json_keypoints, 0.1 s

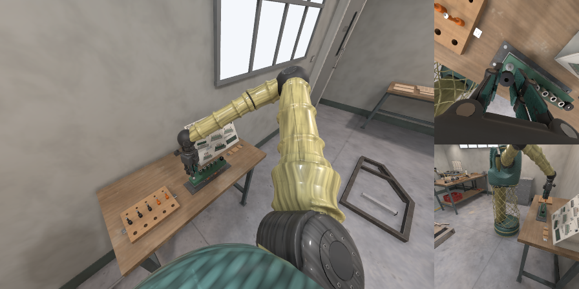R 604 -302 967, 0 1 -100, 32 -95 -1, 25. Base. Camera 113 -58 1608, 57 -51 -64, -66 -75 0
{"arm": {"points": [603.9, -302.6, 1087.5, 596.6, -280.6, 967.6, 611.0, -323.2, 967.3]}, "base": [0.0, 0.0, 0.000]}

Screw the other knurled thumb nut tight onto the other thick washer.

{"arm": {"points": [598.9, -310.4, 1077.0, 595.5, -300.3, 957.1, 602.1, -319.7, 957.0]}}
